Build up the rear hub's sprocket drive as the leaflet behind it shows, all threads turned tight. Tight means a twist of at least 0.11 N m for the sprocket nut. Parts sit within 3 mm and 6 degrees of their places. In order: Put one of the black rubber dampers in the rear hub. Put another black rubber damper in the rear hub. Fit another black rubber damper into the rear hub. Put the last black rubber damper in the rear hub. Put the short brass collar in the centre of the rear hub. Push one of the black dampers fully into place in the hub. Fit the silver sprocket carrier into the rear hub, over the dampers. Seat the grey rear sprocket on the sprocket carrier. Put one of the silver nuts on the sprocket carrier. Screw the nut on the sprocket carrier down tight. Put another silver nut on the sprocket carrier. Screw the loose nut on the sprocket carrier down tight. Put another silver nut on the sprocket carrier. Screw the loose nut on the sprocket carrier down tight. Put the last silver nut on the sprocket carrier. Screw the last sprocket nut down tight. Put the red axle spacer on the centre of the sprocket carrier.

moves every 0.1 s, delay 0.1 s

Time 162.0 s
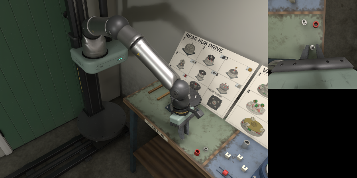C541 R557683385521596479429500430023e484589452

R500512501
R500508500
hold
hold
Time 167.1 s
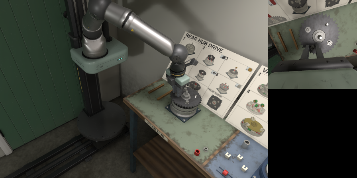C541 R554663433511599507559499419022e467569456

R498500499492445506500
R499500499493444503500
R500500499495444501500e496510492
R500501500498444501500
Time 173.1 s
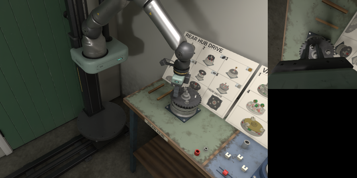C541 R553664432500600500541500591023e497560487

R500500500500475500500
R500500499500459501500
R500500500500447501500
R500500500500443500500
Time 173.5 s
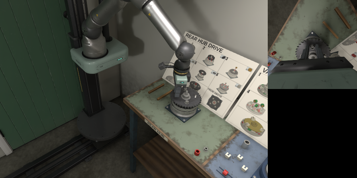C541 R553664432499600500494500600023e494560484

R500500500500442500500
R500500501500442501500
R500500500500442501500e487503484
R500500500500441500500
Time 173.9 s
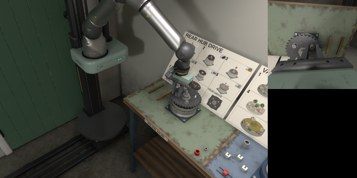C541 R553664432499600499419500558023e490560479

R500500500501442500500
R500500501500442501500
R500500500500441500500
R500500500500442500500
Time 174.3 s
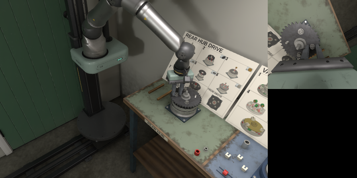C541 R553664432500600499404500473023e484561472

R500501500500442501500e489508484
R500501500500442501500
R500500499500442500500
R500500500500442500500
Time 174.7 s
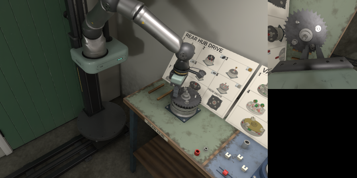C541 R553664432500600500461500408023e479564466

R500500501500441501500
R500500500500441501500e490511485
R501500500500442500500
R500501500500442500500
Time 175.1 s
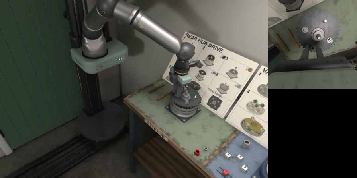C541 R553664432500600500548500413023e475568460

R500501501500442500500
R500500500500442501500e491514487
R500500500500442501500
R500500500500442500500
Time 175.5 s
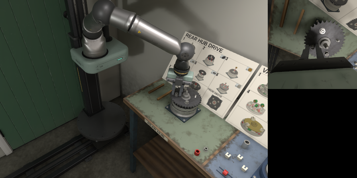C541 R553664432499600500598500483023e471574454

R500500500500441500500
R500500500500441500500e493515489
R500500500500444500500
R500500500500454500500
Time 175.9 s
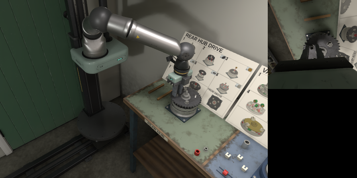C541 R553664432500600500575500566023e468580449

R501500500500467500484
R500500500500483500500
hold
hold
